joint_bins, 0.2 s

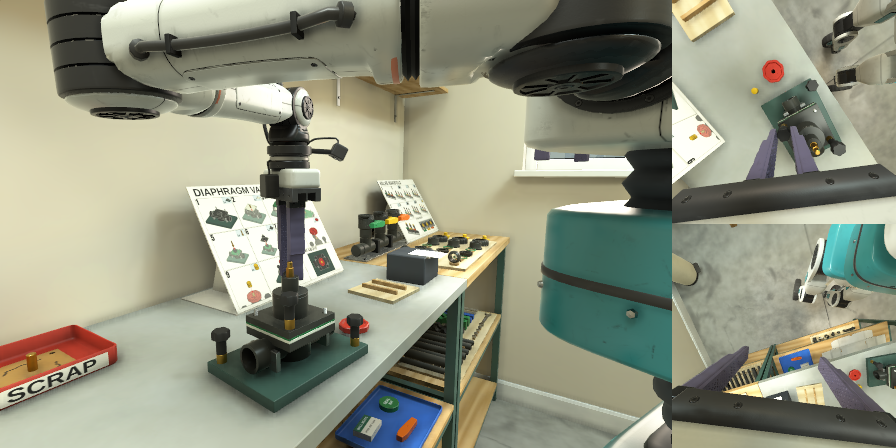R joints 133 65 -99 121 -58 107 -121, 322 -280 1150, 0 0 -100, 0 100 0, 128. L joints 88 47 -87 100 88 -92 142, 474 224 955, 1 0 -100, -100 2 -1, 24. Torso joints 389. Base. Camera -71 461 1113, 85 -51 -13, -51 -86 0

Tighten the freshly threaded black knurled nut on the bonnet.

128 128 128 129 127 127 128 255 128 128 127 128 128 129 38 32 129 128 128 128
